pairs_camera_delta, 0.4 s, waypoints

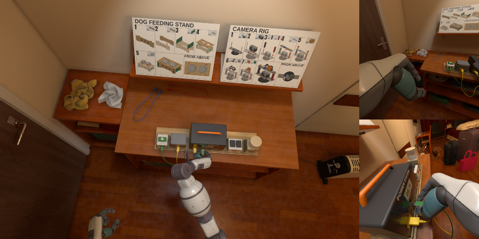R 141 202 1398, 7 -34 94, 97 25 2, 3, tips 18 41 152, 24 73 155, 9 56 79. L -306 454 1071, 37 -1 93, 50 85 -19, 14, tips 21 -34 153, 23 -82 155, 8 -54 93. Base. Camera 2181, 1 -38 -93

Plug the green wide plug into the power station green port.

R: position x=-1 y=-3 z=+2 rotation rx=+0.0 ry=+0.5 rz=-1.3 grip=-3 thumb thumb_x=+2 thumb_y=+13 thumb_z=-3 index index_x=+2 index_y=-13 index_z=-4 middle middle_x=+0 middle_y=-1 middle_z=+1 | L: position x=+0 y=+0 z=+0 thumb thumb_x=-1 thumb_y=+0 thumb_z=-1 index index_x=+0 index_y=+0 index_z=+0 middle middle_x=+0 middle_y=+0 middle_z=-1 | base forward=+0 left=+0 turn_left=+0.0
